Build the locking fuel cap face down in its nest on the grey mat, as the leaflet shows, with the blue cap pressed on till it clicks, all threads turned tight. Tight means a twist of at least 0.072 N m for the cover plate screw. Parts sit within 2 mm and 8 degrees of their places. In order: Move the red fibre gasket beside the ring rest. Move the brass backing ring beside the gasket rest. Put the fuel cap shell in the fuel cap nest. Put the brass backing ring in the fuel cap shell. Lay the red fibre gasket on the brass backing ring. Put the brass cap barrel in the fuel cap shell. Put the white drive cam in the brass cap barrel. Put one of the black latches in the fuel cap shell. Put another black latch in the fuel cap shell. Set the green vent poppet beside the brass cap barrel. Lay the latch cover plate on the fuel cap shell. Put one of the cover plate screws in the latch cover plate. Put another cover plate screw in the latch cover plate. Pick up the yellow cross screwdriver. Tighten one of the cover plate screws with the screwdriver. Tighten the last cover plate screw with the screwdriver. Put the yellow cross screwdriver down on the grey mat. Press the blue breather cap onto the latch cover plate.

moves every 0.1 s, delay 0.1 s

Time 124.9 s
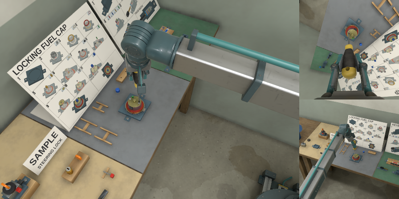C555 R493653386492595531404500472032e519601359

R499499500501423500500
R500499500500424500500
R500499500500424501500
R500499500500424501500
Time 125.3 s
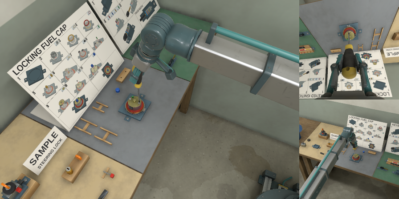C555 R493653386472595515455501411032e530601365

R500499500500423501500
R500500499500421500500
R500500500500420500500
R500500500500418500500
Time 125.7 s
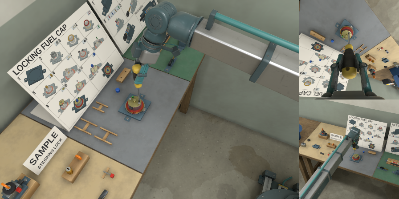C555 R493653386470595489536501407032e532601378

R501499500500417501500
R500499500499416501500
R501499500499416500500
R500500500499416500500
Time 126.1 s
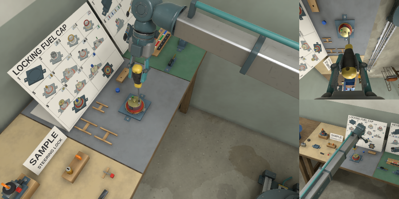C555 R493653386489595470595501468032e522601389

R500500500499432500500
R500499500499456500500
hold
hold
